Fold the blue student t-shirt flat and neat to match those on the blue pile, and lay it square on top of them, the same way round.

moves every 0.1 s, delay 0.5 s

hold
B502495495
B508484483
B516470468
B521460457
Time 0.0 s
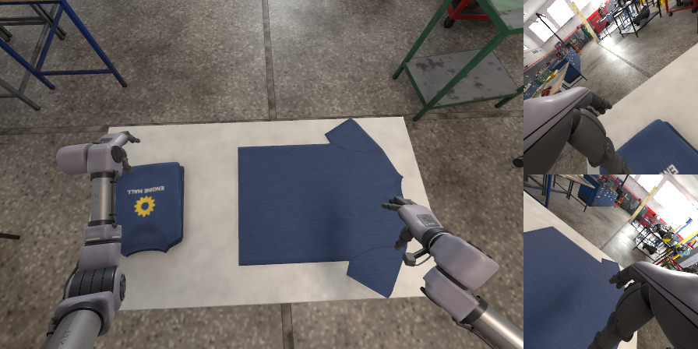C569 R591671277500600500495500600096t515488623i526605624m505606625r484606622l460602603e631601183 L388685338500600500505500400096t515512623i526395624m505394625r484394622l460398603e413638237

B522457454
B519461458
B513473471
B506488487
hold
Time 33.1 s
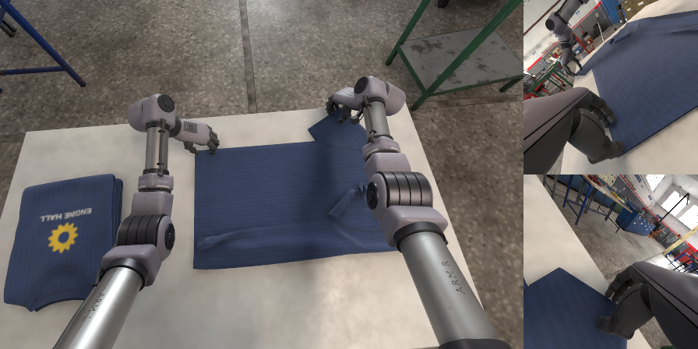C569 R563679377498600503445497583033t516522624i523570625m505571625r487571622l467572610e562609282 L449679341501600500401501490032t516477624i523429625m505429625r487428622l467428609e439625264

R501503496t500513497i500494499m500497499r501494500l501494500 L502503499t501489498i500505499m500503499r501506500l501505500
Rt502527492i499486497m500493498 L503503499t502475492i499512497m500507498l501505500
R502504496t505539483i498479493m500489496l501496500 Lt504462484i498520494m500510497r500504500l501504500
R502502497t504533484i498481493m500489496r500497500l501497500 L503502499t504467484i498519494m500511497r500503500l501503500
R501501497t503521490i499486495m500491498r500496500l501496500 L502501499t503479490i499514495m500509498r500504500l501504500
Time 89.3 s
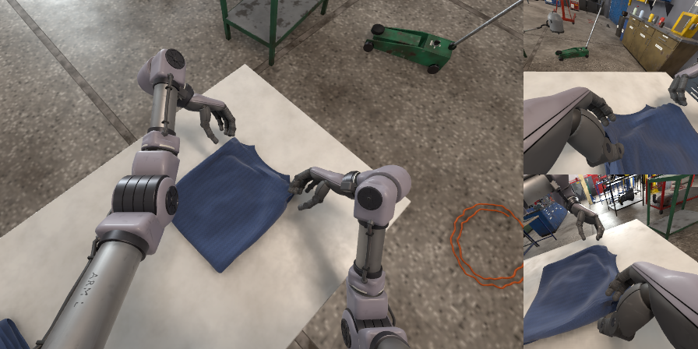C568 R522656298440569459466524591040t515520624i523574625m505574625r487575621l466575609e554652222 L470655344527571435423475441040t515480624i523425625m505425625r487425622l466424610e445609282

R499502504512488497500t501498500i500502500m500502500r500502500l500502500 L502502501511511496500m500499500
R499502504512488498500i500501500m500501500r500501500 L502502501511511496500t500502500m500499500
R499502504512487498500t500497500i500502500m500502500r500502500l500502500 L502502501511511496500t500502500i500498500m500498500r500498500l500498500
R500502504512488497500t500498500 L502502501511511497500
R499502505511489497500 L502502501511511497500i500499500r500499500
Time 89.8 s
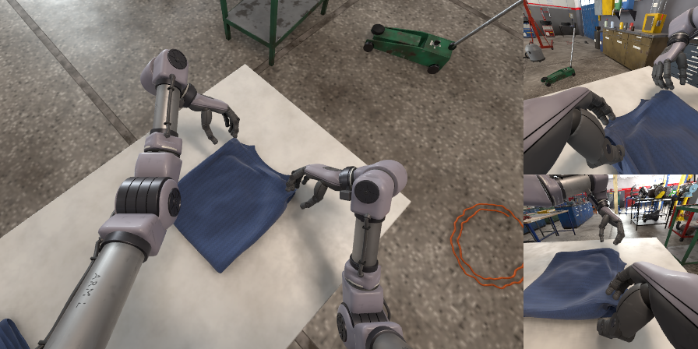C568 R522657299455581463444506583044t514517624i523577626m505577625r487577622l466577610e552652226 L470656344519583447410493457045t515483624i523423625m505423625r487423622l466423610e446610282

R499502504511488497500 L502503501511511496500
R499501504511488498500 L502503501511511496500
R499501505511489498500 L502502501510510497500
R499502505511490498500 L503502502510509497500
R498502505511489498500 L503502502510510496500
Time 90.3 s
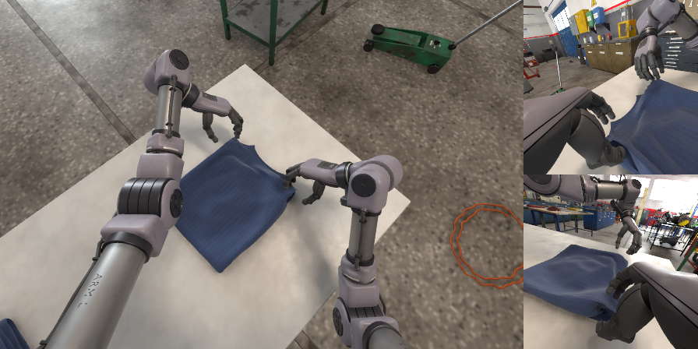C568 R522658302466591474427492568049t515515624i523579625m505579625r486579622l465580610e550651228 L471657345515591463403507477049t515485624i523421625m505421625r486420622l465420610e447610281

R498501505510489498500 L503502502510510496500
R499501505509490498500 L503501502509509497500
R499501505510491498500 L503501502509508497500
R499501505510491498500 L503502501509508497500
R498501505509491498500 L502502501509508497500
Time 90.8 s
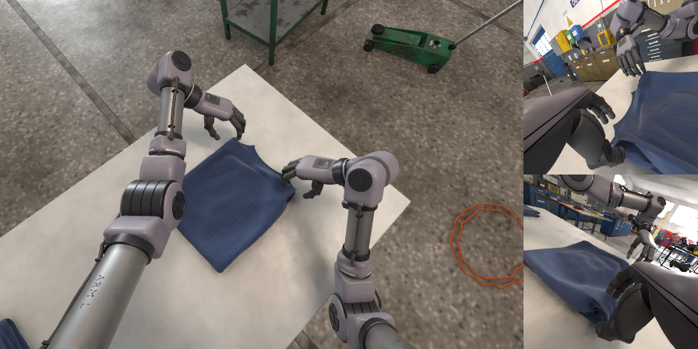C568 R521660305475596488413483547050t515515624i523579625m505579625r486579622l465580610e548651230 L473659347516597479401516499049t515485624i523421625m505421625r486420622l465420610e448611281

R499500505508492498500 L502501502508507498500
R499500504505495499500 L502500502505505499500
R500500501502498500500
L500500500
hold
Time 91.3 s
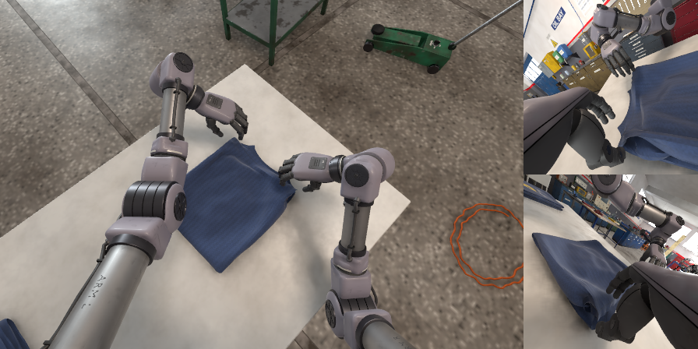C568 R521660309480598502406480527050t515515624i523579625m505579625r486579622l465580610e546650232 L474660348519598493404520519049t515485624i523421625m505421625r486420622l465420610e448612280

hold
hold
B498502500
B492509499
B484517499
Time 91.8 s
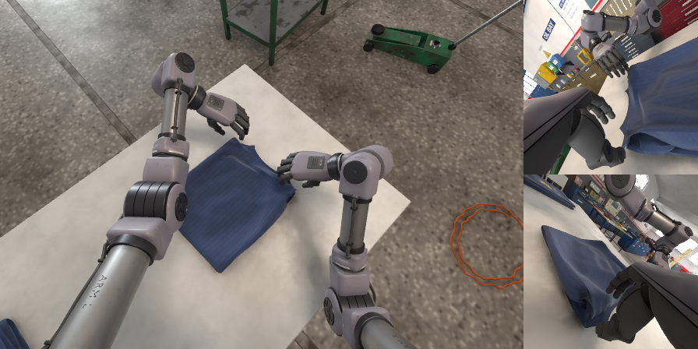C568 R521660310481598507404480519050t515515624i523579625m505579625r486579622l465580610e546650233 L475660349521598498406520526049t515485624i523421625m505421625r486420622l465420610e449612281

L497501497500500500500 B476526498
B469534497
B464539497
B461543497
B458546496
B456548495
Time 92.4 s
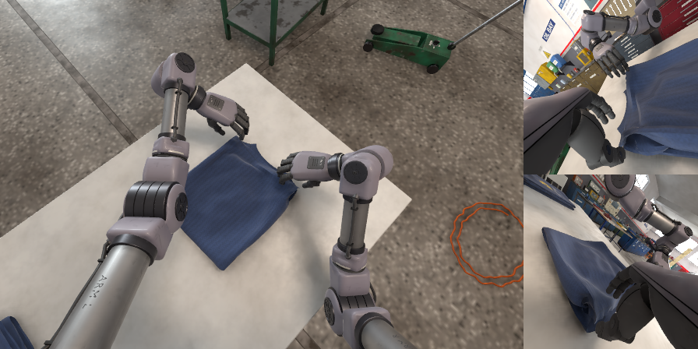C568 R519659303481598507404480520050t515515624i523579625m505579625r486579622l465580610e544649225 L474659342521598498406520527049t515485624i523421625m505421625r486420622l465420610e447610274

B458547496
B460544497
B465538497
B470533497
B477525498
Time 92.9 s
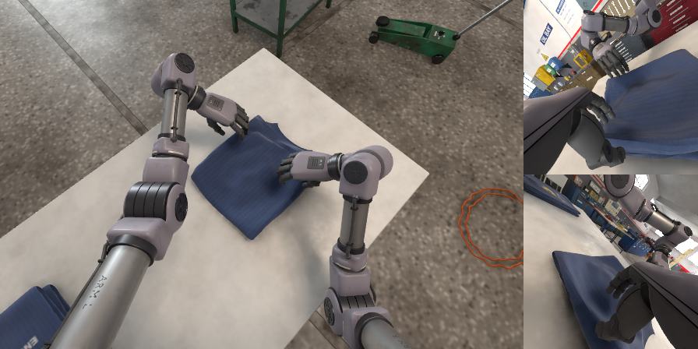C569 R517661302481598507404480519050t515515624i523579625m505579625r486579622l465580610e540651222 L471661341521598498406520526049t515485624i523421625m505421625r486420622l465420610e443613270

B484517499
B493508499
hold
hold
hold
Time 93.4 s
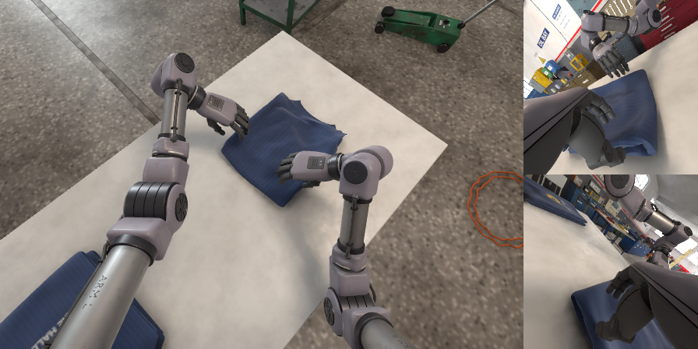C569 R521659300481598507404480520050t515515624i523579625m505579625r486579622l465580610e546649223 L475659339521598498406520526049t515485624i523421625m505421625r486420622l465420610e449611272

R499501499
hold
hold
hold
R500503500e500503500 L500503500e500503500
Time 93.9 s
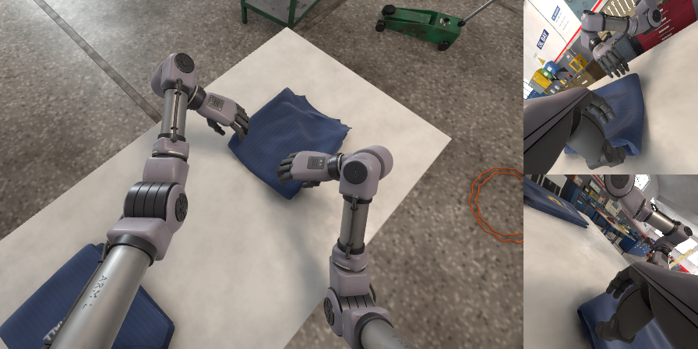C569 R522660304481598507404480520050t515515624i523579625m505579625r486579622l465580610e546650226 L476660343521598498406520526049t515485624i523421625m505421625r486420622l465420610e450612274

R500510500e500510500 L500510500e500510500
R500515500e500516500 L500515500e500516500
R500515499e500515500 L500515500e500516500
R500508500e500509500 L500509500e500509500
hold
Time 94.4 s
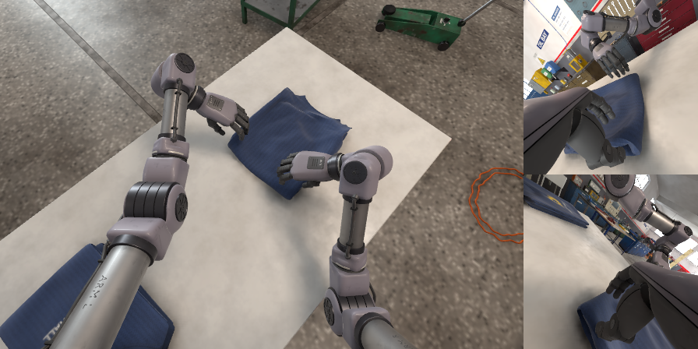C569 R521660304481598507404480520050t515515624i523579625m505579625r486579622l465580610e546650226 L476660343521598498406520526049t515485624i523421625m505421625r486420622l465420610e449612274

hold
L500500500
hold
hold
R500501499 L500501501
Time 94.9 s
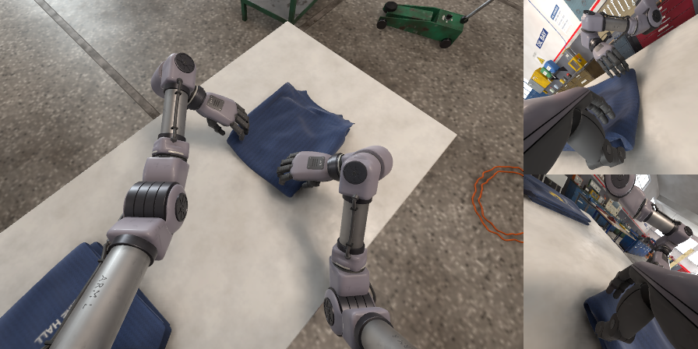C568 R525660304481598507404480519050t515515624i523579625m505579625r486579622l465580610e550650226 L479660343521598498406520526049t515485624i523421625m505421625r486420622l465420610e453612274

R501502498 L501502502
R502503497 L501503502
R502504496500501500500 L501504502500501500500
R501505497 L501506502
R500506498 L501506502
R500507499 L501506502
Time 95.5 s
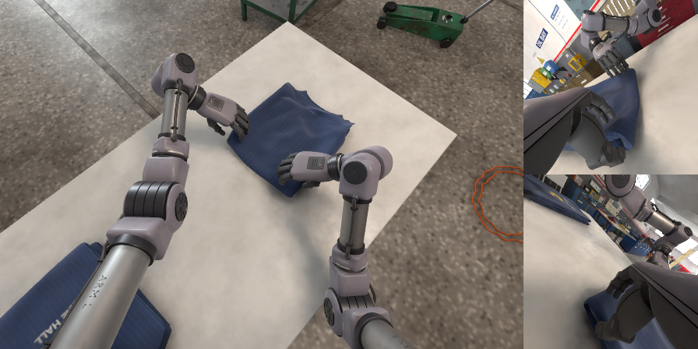C568 R525660303481598507404480519050t515515624i523579625m505579625r486579622l465580610e550650226 L479660343521598498406520526049t515485624i523421625m505421625r486420622l465420610e453611275

R500507499 L501506501
R499506500 L501506500
R499506501 L501506500
R499505501 L501505499
R499505501 L502504499
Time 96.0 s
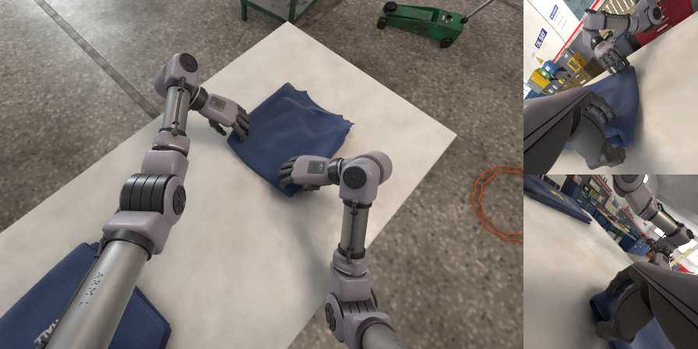C568 R525663302481598507404480520050t515515624i523579625m505579625r486579622l465580610e551650223 L480663344521598498406520527049t515485624i523421625m505421625r486420622l465420610e453607277

L501504499
hold
hold
hold
hold
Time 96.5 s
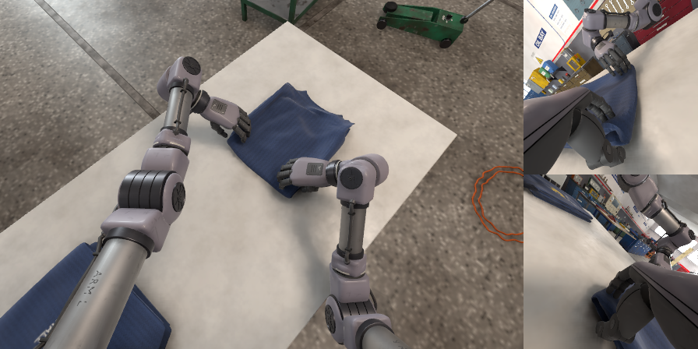C568 R525666302481598507404480520050t515515624i523579625m505579625r486579622l465580610e550650222 L481666344521598498406520527049t515485624i523421625m505421625r486420622l465420610e453606277

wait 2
R499501500
R499502500 L501501500
R500502500 L501502500
R500503500 L501502500
L500502500
R499502500
L500501500
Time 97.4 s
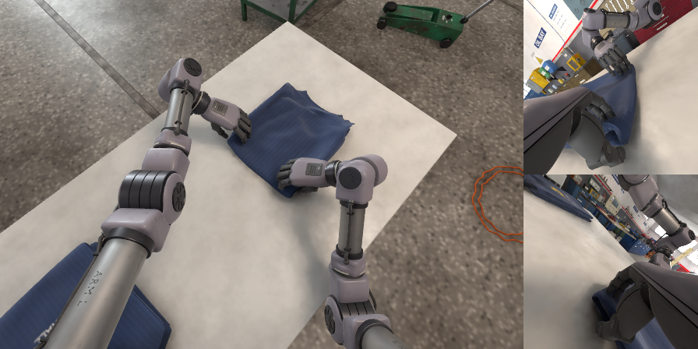C568 R525667302481598507404480520050t515515624i523579625m505579625r486579622l465580610e550650222 L480667344521598498406520527049t515485624i523421625m505421625r486420622l465420610e453605278

Ri500501500 L500501500
L500502500
hold
R499503500t500501500i500499500r500497500l501497500 L501502499t500499500r500503500l500502500
Rt500509500i500495500m500498500r501494500l501494500 Lt500492500i500504500m500502500r501506500l501505500
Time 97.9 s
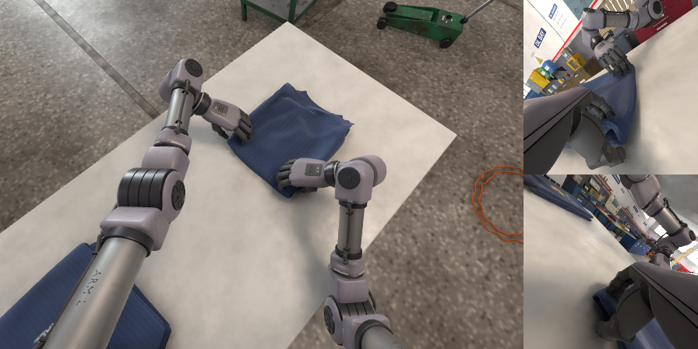C568 R525667303481598507404480520050t515514624i523579625m505579625r486579622l465580610e549650222 L481668344521598498406520527049t515485624i523421625m505421625r486420622l465420610e453604278

R498503499500500501500t501520497i499490499m500495499 L502502498t501481497i499509499m500505499l501506500
R497502499t502534492i499483497m500491498 L502502498t502468492i499517497m500509498
R497501500t503532489i499481496m500488498r500495500l501496500 L502501498t503469490i499518496m500511498r500504500l501504500
R498501501t502526489i499482495m500488498r501493500l501494500 L502501499t503473489i499518495m500512498r501506500l501505500
R499502500t501511496i499489497m500490499r501492500l502492500 L502502499t502486495i499514497m500510499r501508500l502507500
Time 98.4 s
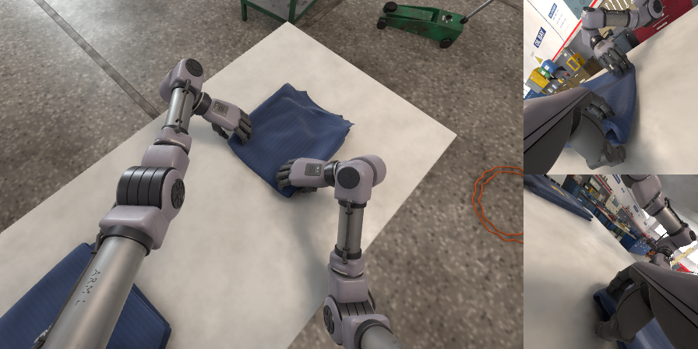C568 R525667303481598507404480520048t516515624i523578625m505579625r487577622l466577610e549650222 L481668344520598498406520527047t515484624i523421625m505421625r487423622l465422610e453604278

R498502499t500500502i499493499m500495500r501492500l502493500 L502502499t500495499i499510498m500506499r501507500l502507500
Rt500498502i500494499r500495500 L501502499t500500501i499508499m500504500r501506500l501506500
R498502500t499491504i500499500m500500501r500499500l500500499 L501503499t500503502i500506499r500505500l501505500
R498502500t498486505i500503501m500501501r500501500l500502500 L502502499t500504502i500504500m500502501r500504500l501504500
R498502500t498484505i500505502m500502502r500502500 L502502498t500504502i500502500r500504500
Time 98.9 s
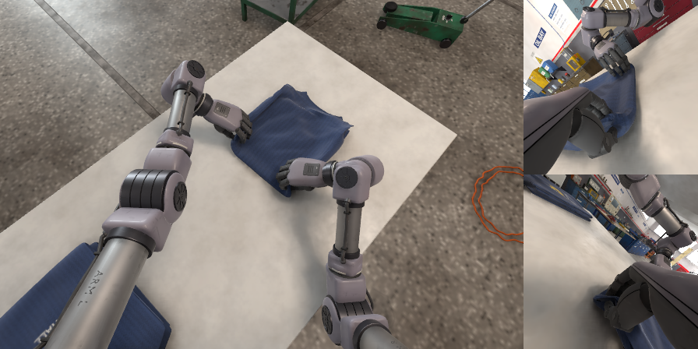C568 R523668303480598507404479520002t517548616i522563623m505566623r487569622l467570610e548650222 L482668344521598498406521527004t517453617i522435623m505433623r487430622l467429610e454605278

R498502500t499491503i500502502m500500502r500499500l500499500 L502503498t500496499i500505499m500502500l500502500
R498502499t500505499i500500501m500500501r500496500l501495500 Lt501492498i500506499m500503500l500502500
R497503499t502521493i499492497m500496498r500495500 L502502498t502482492i499511496m500506498r500502499
Rt504534485i499485494m500493497r500496500l501496500 Lt503476488i499515494m500508497r500502499l500502500
R498502499t505534482i499483493m500491497 L502503498t504472485i499518493m500509497r500503500
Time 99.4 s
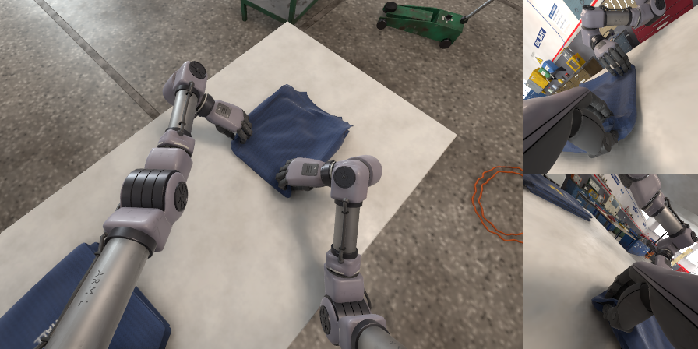C568 R522668303480598507404479520015t515534623i522563624m505564624r488565622l468566609e547650222 L483668343521598498406521527007t516460621i522439624m505437624r488438622l469438610e455605277

L503503498t505472484i498519492m500509497
R498502500i499483493r500497499l500499500 L503502498t505472484r500503500l500502500
Rt505529483i499482493m500491497l500498500 Lt505471483i498521491m500510496r500503499
R498502499i498481493r500496499 L502503498l500502500
R497503499t505530483m500490497l500498500 L503503498500500500500m500510496r500503499
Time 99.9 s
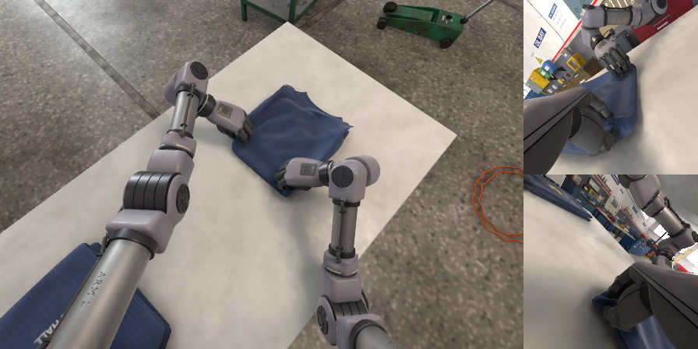C568 R521668303480598507404479520002t516543621i522560624m505561623r488561622l469561609e545650222 L484668343521598498406521527001t515457621i522440624m505440624r488440622l469440610e455606277

R498503499t505530482 L502502498l500501500
R499502499t505531482i498480492r500497500l500498500 Li498522491
Rm500489496r500497500 Lt505470483m500511496r500502500
Rt505532481 Ll500501500
Ri498479491r500497499l500499500 L501503498t505470482i498522491r500503500
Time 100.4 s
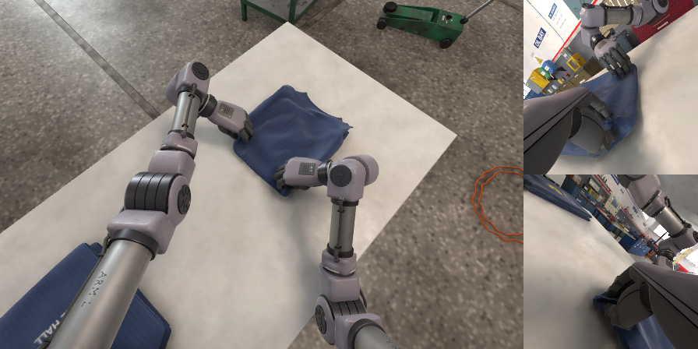C568 R520668304480598507404479520001t516544621i522560624m505560624r488559622l469559609e544650223 L485668343521598498406521527001t515456621i522440624m505440624r488442622l470442610e456607277

Rr500497499 Lt505469481i498523490m500512495l500502500
Rl500499500
Rr500497499 Lr500503499
Li498523490
hold
R500501498499500500500 L500501498499500500500
R500498498498501501500 L499498498497499499500t505468481
R499495498497503502500 L499496498496497499500
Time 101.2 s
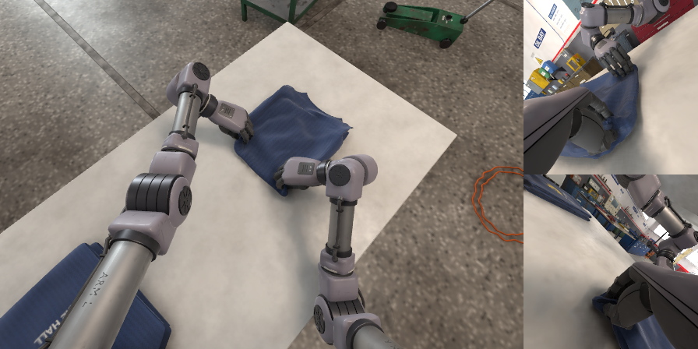C568 R520668304480598507404479520001t516543622i522559625m505559624r488558622l470556609e544650223 L485668343521598498406521527001t515456621i522440625m505441625r488444622l470445610e456607276

R499493499496504503500t505533481 L498493498495496499500i498524490m500512495l500501500
R499493498496504504500 L498492498495496499500
R499492499496504504500m500488495r500497500 L498492500495496499500r500503499
R499492499496505503500t505533480i498478490l500499500 L498492499494496499500t506467481i498524489
R499491500495505503500 L498491499493495499500m500512495
R499491499494506504500 L497490499493495500500l500501500
R499490499494506504500 L497490499492495500500t506467480i498525489m500513494r500503499
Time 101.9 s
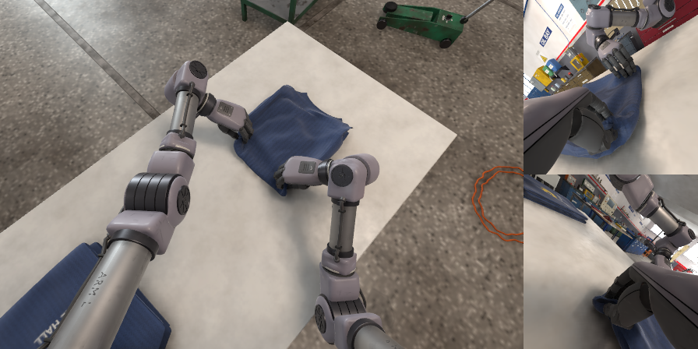C568 R520665303477597503406477526001t515544622i522560625m505560625r488557622l470556609e546650223 L485666342523597493405524521001t515456621i522440626m505441625r489445622l470445610e455607277

R499491498493507504500 L498490499492494500500
R499490499492508504500 L497490499491493500500t506466480
R499489498491509505500 L497490499489493500500m500513494
R498489498491510505500 L497489499489493500500r500503500l500501499
R498490499490510505500r500497499 L496488499489493501500i498526488
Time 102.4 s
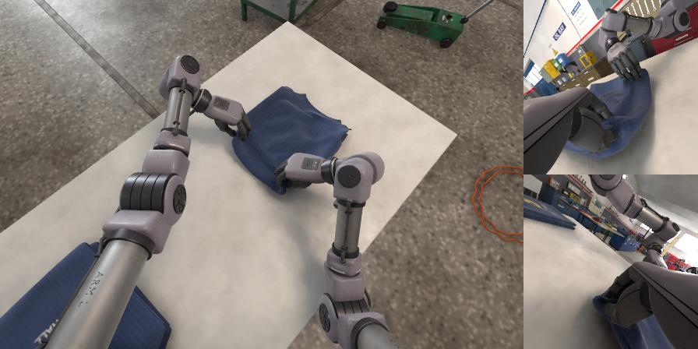C568 R519660302470595497411473537001t515544622i522560625m505560625r488556623l470555609e548650223 L484661341525595483404527510000t515456622i522440626m505441626r489445622l471446610e453606277

R498489498489510506500 L496490498488492501500t506466479m500514493r500504499
R499489498489510506500 L496489499488492501500
R499489498489510505500 L497489499488493501500
R499490498489510505500 L497489499488493501500
R499491499490510505500 L497490499488493501500
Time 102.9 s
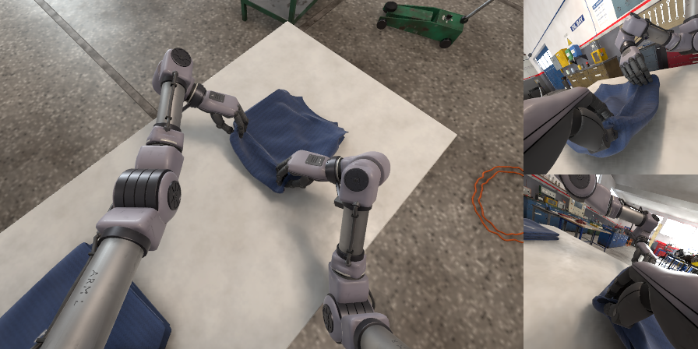C568 R518654301461591488421473555001t515544622i522560625m505560625r488556623l470555609e549650223 L482655340528591469404527493000t515456622i522440626m505441626r489446623l471447609e451605278

R499491499490509505500 L497491499489494502500
R499491498490508505500 L497491499489494502500
R500491498491508504500 L497491500490494502500
R500491498491508504500 L497491499490494502500
R499492498491508505500 L497491499490494501500
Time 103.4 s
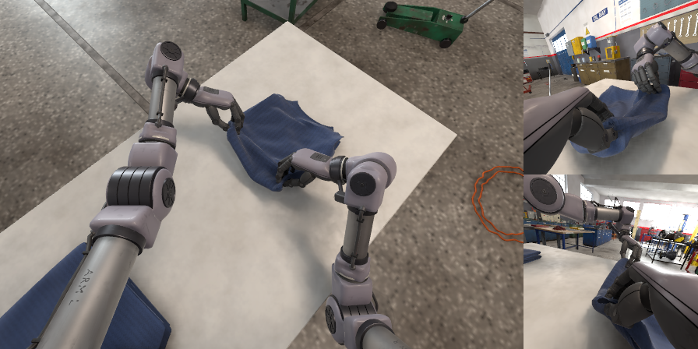C568 R517648300448583478436480574001t514544622i522560625m505560625r488557623l470555609e551651222 L481648339532583453406521474000t515456622i522440626m505441626r489446623l471448609e448603279

R499492499491508505500t507533480r501491496 L498492499490494501500
R499492499491507504500 L498492499490495502500
R500492499491507504500 L498492500490495502500
R500492498491507504500 L498492500490494502500
R500492498491507504500m500487494 L497492499490494502500
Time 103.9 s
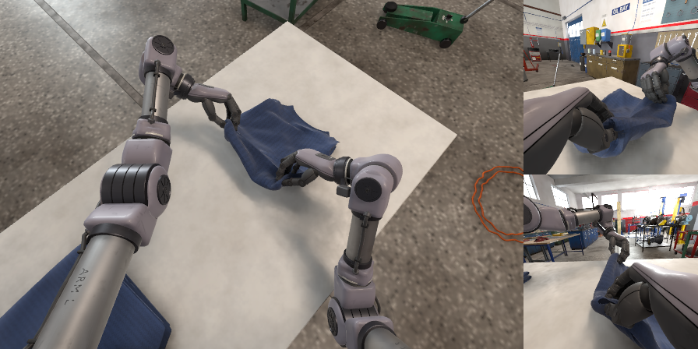C568 R516642299436572473452490587001t514544622i522560625m505560625r488557623l470555609e552651221 L479642338536572440410510458000t515456622i522440626m505441626r489446623l471448609e447602279

R499495498493505503500 L498495499493496502500
R499498500496503502500 L499497500
R500499500
hold
hold
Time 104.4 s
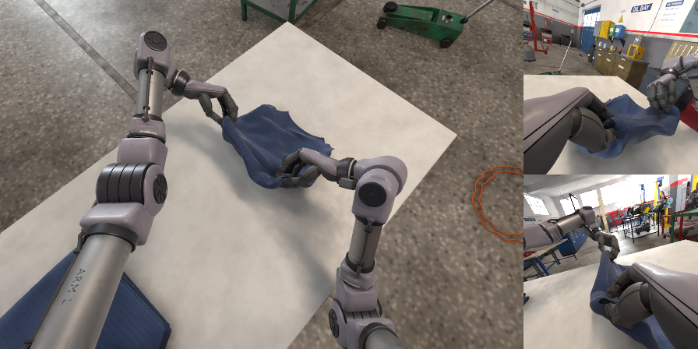C568 R515638298428563471463501593001t514544622i522560625m505560625r489554622l470555609e552651220 L478638337540562432414499449000t514456622i522440626m505441626r489446623l471448609e445602279

hold
hold
hold
hold
hold
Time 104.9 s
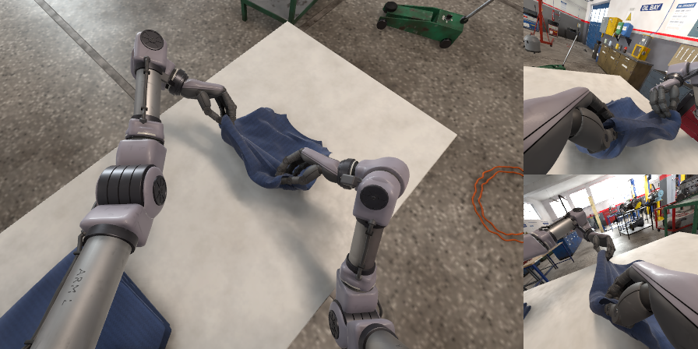C568 R515637297425559470467505594001t513544622i522559625m505560625r489554622l470555609e552651220 L478637337540560431415496447000t514456622i522440626m505441626r489446623l471448609e445603279

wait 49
R500497500 L500497500
R500493500e500493501 L500493500e500491501
R500488500e501487500 L499489501e500484501
R500485501e501483499 L499484501e500481501
R500481500e500481500 L500481500e500481500
R500477500e500479502 L500477500e500480500
R500474500e500479504 L500474500e500481500
R500476500e500479502 L500475500e500480500
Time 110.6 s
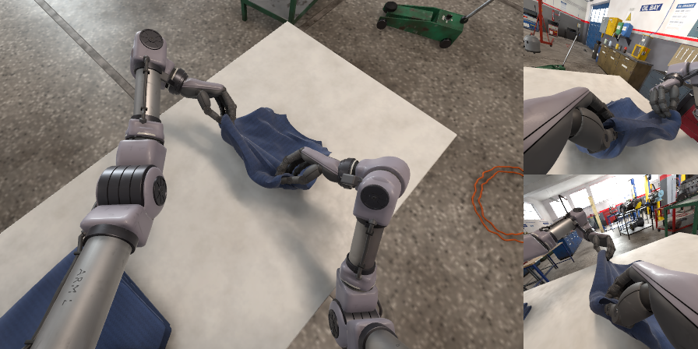C568 R515635297425559470467505594001t513544622i522559625m505560625r489554622l470555609e552648220 L478635337540559430415496447000t514456622i522440626m505441626r489446623l471448609e445600279

R500478500e501479501 L499478500e500479500
R501480500e501480500 L500480500e500479500
R501479500e501480500 L500479500e500478501
R500479500e500479500 L500478500e500478500
R500478500e499478500 L499478500e500478500
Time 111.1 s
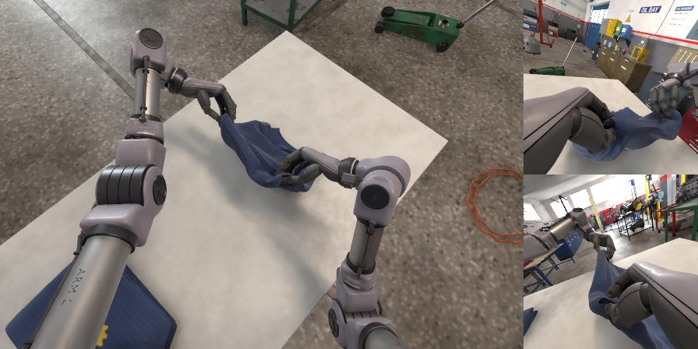C569 R514634303425559471467505594001t513544622i522559625m505560625r489554622l470555609e550648226 L478634343540560430415496448000t514456622i522440626m505441626r489446623l471448609e444600286

R500479500e500479500 L499479500e500478500
R500480500e500479500 L500479500e500477501
R500479500e500479500 L500479501e500477501
R500480500e500480500 L500480501e500478501
R500479500e500480501 L500479500e500480500
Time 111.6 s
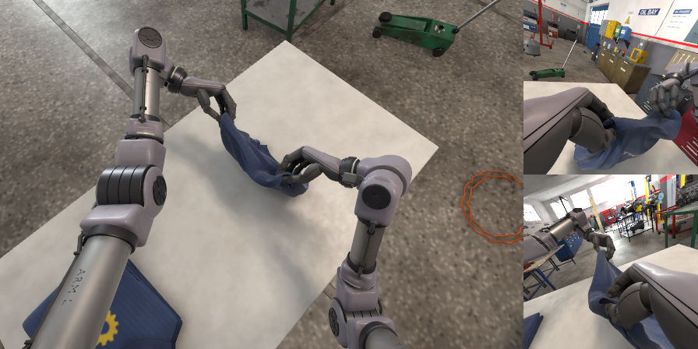C569 R513632301425559471467505594001t513544622i522559625m505560625r489554622l470555609e550647224 L476632340540560430415496447000t514456622i522440626m505441626r489446623l471448609e443599282

R500480500e500479500 L500479500e500480500
R500479500e500479500 L500479500e500479500
R500479500e501479500 L500479500e500478500
R500479500e501479500 L500479500e500478500
R501479500e501479500 L500479500e500479500
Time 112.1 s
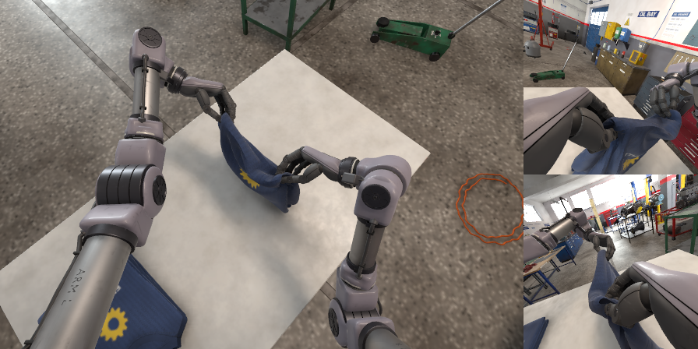C569 R519632296425559471467505594001t513544622i522559625m505560625r489554622l470555609e555647219 L482632336540560430415496448000t514456622i522440626m505441626r489446623l471448609e449599278

R500478500e500479501 L500479500e500479500
R500478500e500479500 L500479500e500478501
R500479500e500479500 L499479501e500477501
R500480500e501479500 L499478500e500478501
R500480500e500479500 L500480500e500479500
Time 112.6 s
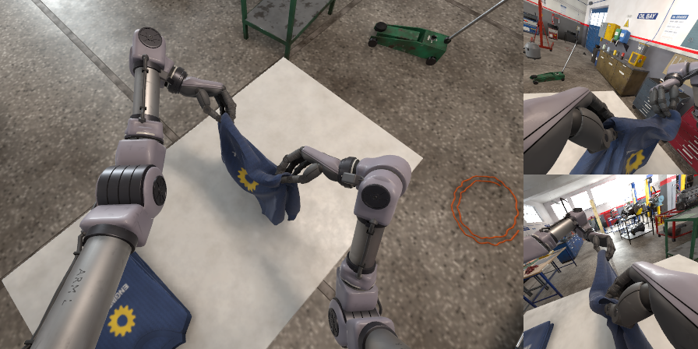C569 R513634300425559470466505594001t513544622i522559625m505560625r489553622l470555609e551649224 L476634339541560431416496447000t514456622i522440626m505441626r489446623l471448609e444601281

R500482500e501479498 L500482500e500478501
R500486500e501481497 L500486500e500478501
R500491499e501487498 L500490500e500485501
R500495499
hold
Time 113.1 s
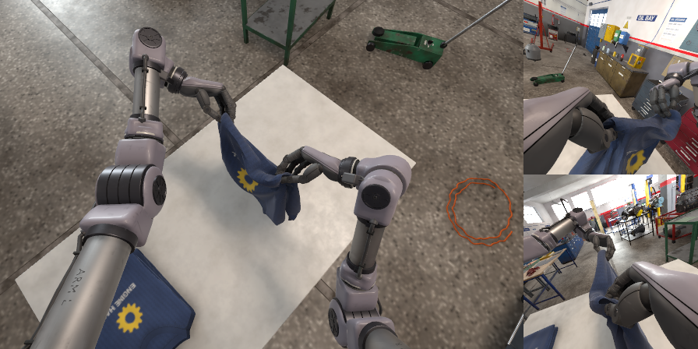C569 R511632298424559472469505595001t513544622i522559625m505560625r489553622l470555609e546646220 L475632338539560430414496449000t515456622i522440626m505441626r489446623l471448609e440598281

hold
hold
hold
hold
hold
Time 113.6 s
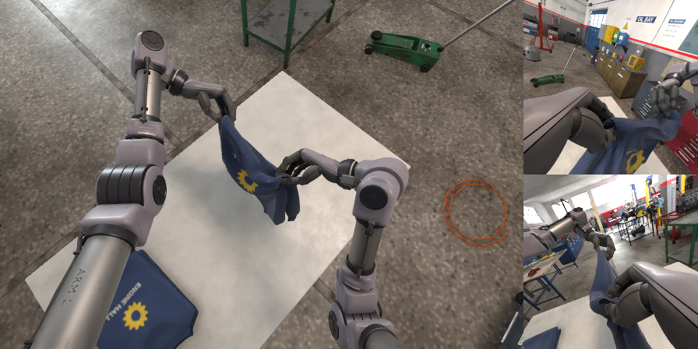C569 R512638302425559471467505594001t513544622i522559625m505560625r489553622l470555609e549652224 L476638341540560430415496448000t515456622i522440626m505441626r489446623l471448609e443603284

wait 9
R501500500 L499499499
R502500499501499500500 L499499498499499500500
R502500498 L499500496
R503500498499499500500 L499500494499499500500
R503500497 L498501492499498500500
R504500496499499500500 L498500490
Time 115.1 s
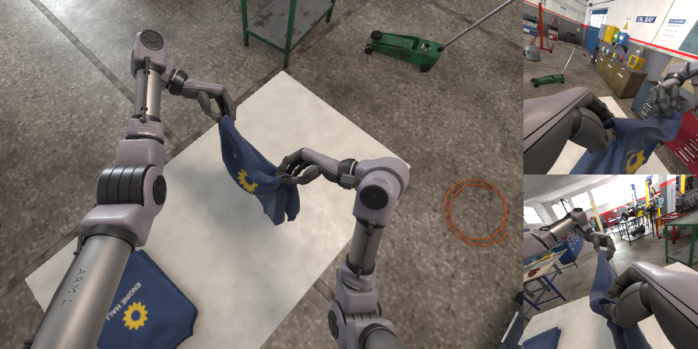C569 R513637302425559471467505594001t514544622i522559625m505560625r489553622l470555609e549652224 L476637341540560430415496448000t515456622i522440626m505441626r489446623l471448609e443604284

R505501494499498500500 L497500487499498501500
R506501494498498500500 L497501485499497501500
R506501494498498500500 L497501483498497500500
R506501493498498500500 L497501481498497500500
R507501493498497501500 L497501480498496500500
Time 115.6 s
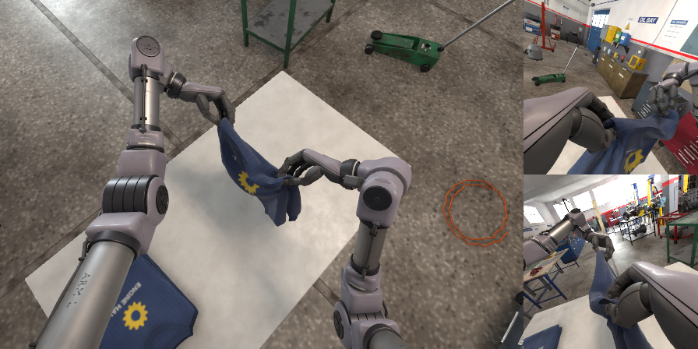C569 R514637300425559470466505594001t514544622i522559625m505560625r489553622l470555609e554652223 L475638338542559431416495445000t515456622i522440626m505441626r489446623l471448609e442613279

R507501492498497501500 L497502478498496500500
R507501492498497500500 L497501476498496501500
R507501492498497500500 L496501475497496501500
R507502492498497500500 L497501474497496500500
R507502492497497500500 L498501474497495500500
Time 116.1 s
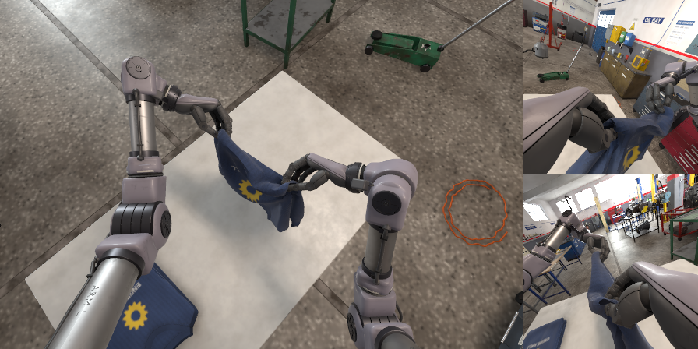C569 R517638296427558464461508592001t514544622i522559625m505560625r489552621l470555609e563652221 L474638328546558432420492440000t514456622i522440626m505441626r489446623l471448609e439626268

R507501492497496500500 L498502473497495501500
R507501492498496500500 L498502471497495501500
R506502492498497500500 L498501471498496500500
R505502492497497500500 L498501472498496500500
R505502492497496500500 L500501472497495501500
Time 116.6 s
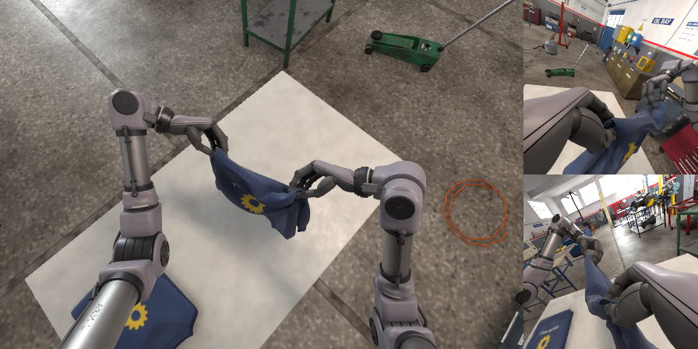C569 R521639292429556458456511589001t514544622i522559625m505560625r489552621l470555609e574651219 L472639315550556434425489435000t514456622i522440626m505441626r489446623l471448609e435638254

R505502493498496500500 L500502472497495501500
R504502493498497500500 L500502472497496500500
R503501493498497500500 L500501473497496500500
R503501494498497499500 L501501475498496500500
R503501494498497499500 L501501476498496500500
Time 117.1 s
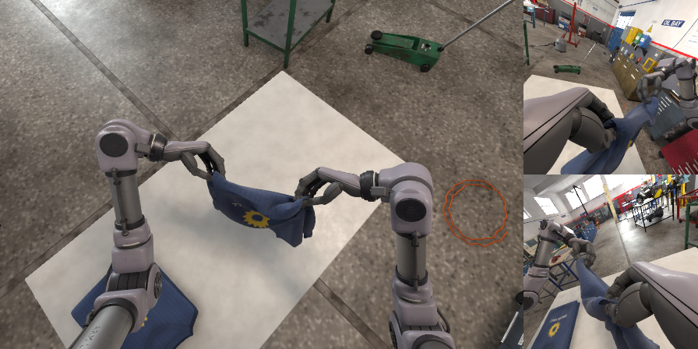C569 R524640287432554451450515585001t514544622i522559625m505560625r489552621l470555609e583648218 L472640299555554436432485428000t514456622i522440626m505441626r489446623l471448609e430646237

R502501494498497500500 L501501477498496500500
R501501495498497500500 L502501479498497500500
R501501496498498499500 L502501481498497500500
R501501496498498499500 L501501483498497500500
R501501496499498500500 L501501486499497500500
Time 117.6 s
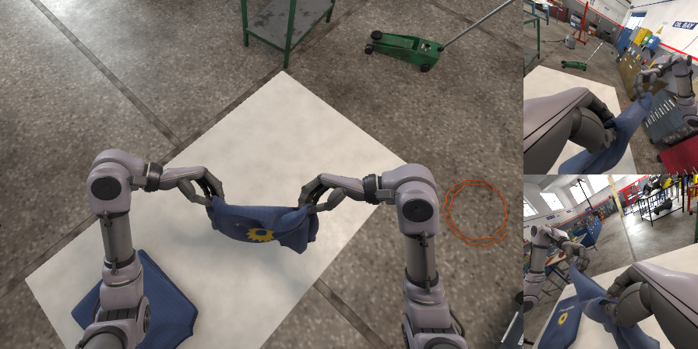C569 R526641283435552445445518582001t514544622i521559625m505560625r489552621l470555609e587647217 L472640285560552439438481424000t514456622i522440626m505441626r489446623l471448609e424649221

R500501497499498500500 L502500488499498500500
R501501497 L502500490499499500500
L500500492499499501500
R500500499 L500500494
R500500499500499500500 L500501497500499500500
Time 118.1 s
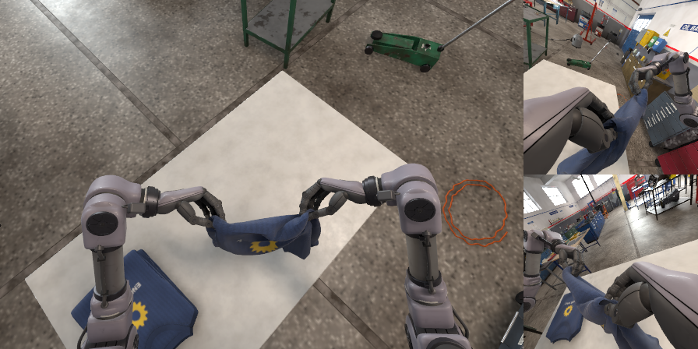C569 R527641280438550440441521578001t514544622i521559625m505560625r489552621l470555609e588647217 L473641273564550442444479420000t514456622i522440626m505441626r489446623l471448609e420650209

hold
hold
L500499500
hold
hold
